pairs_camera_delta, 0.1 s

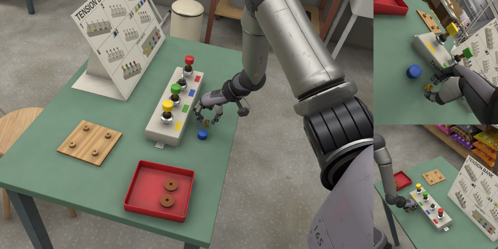R 63 -15 1021, -9 71 70, -96 -24 12, 25, tips 13 22 104, 20 59 105, 5 59 105, -8 34 55. Base. Camera 724, 10 -71 -70

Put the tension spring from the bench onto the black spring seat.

position x=+0 y=+7 z=+6 grip=+1 thumb thumb_x=+0 thumb_y=-2 thumb_z=+0 index index_x=+0 index_y=+1 index_z=+0 middle middle_x=+0 middle_y=+1 middle_z=+0 ring ring_x=+0 ring_y=+0 ring_z=+1 | base forward=+0 left=+0 turn_left=+0.0
